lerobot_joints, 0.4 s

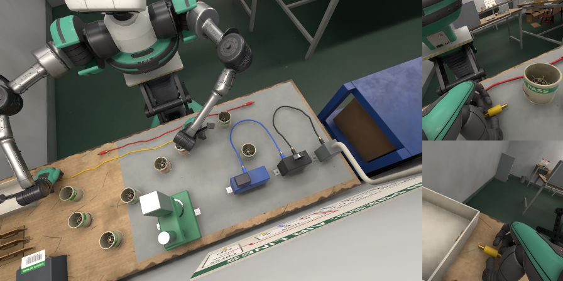R joints 112 67 -131 74 -89 102 12, 390 -571 797, -1 -32 -95, -100 2 0, 14, tips 17 27 106, 17 67 108, 6 44 74, -10 40 66, -21 40 59. L joints 107 18 -121 86 -56 95 64, 399 120 799, 1 33 -94, 100 -1 0, 13, tips 17 -27 106, 17 -67 107, 7 -43 74, -10 -41 66, -22 -39 59. Torso joints 197. Base. Camera 804 84 1609, -39 6 -92, 34 94 -8
{"right_j1.pos": 112.3, "right_j2.pos": 66.5, "right_j3.pos": -130.6, "right_j4.pos": 74.2, "right_j5.pos": -89.2, "right_j6.pos": 102.1, "right_j7.pos": 11.7, "right_grip.pos": 14, "right_thumb_x.pos": 17.3, "right_thumb_y.pos": 26.8, "right_thumb_z.pos": 106.5, "right_index_x.pos": 17.3, "right_index_y.pos": 66.9, "right_index_z.pos": 107.5, "right_middle_x.pos": 6.5, "right_middle_y.pos": 43.7, "right_middle_z.pos": 74.1, "right_ring_x.pos": -10.2, "right_ring_y.pos": 40.3, "right_ring_z.pos": 66.1, "right_little_x.pos": -21.3, "right_little_y.pos": 39.5, "right_little_z.pos": 59.2, "left_j1.pos": 107.3, "left_j2.pos": 18.5, "left_j3.pos": -121.0, "left_j4.pos": 86.3, "left_j5.pos": -56.0, "left_j6.pos": 95.2, "left_j7.pos": 64.2, "left_grip.pos": 14, "left_thumb_x.pos": 17.4, "left_thumb_y.pos": -26.8, "left_thumb_z.pos": 106.1, "left_index_x.pos": 17.2, "left_index_y.pos": -67.3, "left_index_z.pos": 107.5, "left_middle_x.pos": 6.5, "left_middle_y.pos": -43.1, "left_middle_z.pos": 74.3, "left_ring_x.pos": -9.8, "left_ring_y.pos": -40.6, "left_ring_z.pos": 66.0, "left_little_x.pos": -21.7, "left_little_y.pos": -39.1, "left_little_z.pos": 59.4, "t1.pos": 196.8, "forward.pos": 0.0, "left.pos": 0.0, "turn_left.pos": 0.0}

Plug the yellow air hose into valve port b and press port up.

{"right_j1.pos": 111.3, "right_j2.pos": 66.0, "right_j3.pos": -130.6, "right_j4.pos": 73.4, "right_j5.pos": -88.9, "right_j6.pos": 101.1, "right_j7.pos": 11.6, "right_grip.pos": 12, "right_thumb_x.pos": 17.0, "right_thumb_y.pos": 29.1, "right_thumb_z.pos": 106.7, "right_index_x.pos": 17.4, "right_index_y.pos": 64.7, "right_index_z.pos": 108.1, "right_middle_x.pos": 6.5, "right_middle_y.pos": 43.8, "right_middle_z.pos": 74.2, "right_ring_x.pos": -10.4, "right_ring_y.pos": 40.6, "right_ring_z.pos": 65.6, "right_little_x.pos": -20.9, "right_little_y.pos": 39.5, "right_little_z.pos": 59.3, "left_j1.pos": 106.6, "left_j2.pos": 18.1, "left_j3.pos": -121.2, "left_j4.pos": 85.6, "left_j5.pos": -56.4, "left_j6.pos": 94.8, "left_j7.pos": 63.9, "left_grip.pos": 12, "left_thumb_x.pos": 17.7, "left_thumb_y.pos": -29.0, "left_thumb_z.pos": 106.7, "left_index_x.pos": 17.3, "left_index_y.pos": -65.1, "left_index_z.pos": 108.1, "left_middle_x.pos": 6.5, "left_middle_y.pos": -43.7, "left_middle_z.pos": 73.7, "left_ring_x.pos": -9.8, "left_ring_y.pos": -40.7, "left_ring_z.pos": 65.5, "left_little_x.pos": -21.3, "left_little_y.pos": -39.6, "left_little_z.pos": 59.0, "t1.pos": 196.4, "forward.pos": 0.0, "left.pos": 0.0, "turn_left.pos": 0.0}
